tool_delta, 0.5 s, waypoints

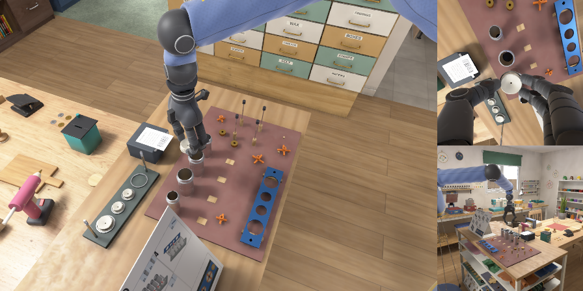R -80 688 576, -1 100 0, 66 0 -75, 35, tips 0 -29 176, 15 29 178, -15 28 177. Base. Camera 909, 2 77 63, 100 -2 0

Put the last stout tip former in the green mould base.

R419437474501500475486t500509498i500492498m500495499 B500500500
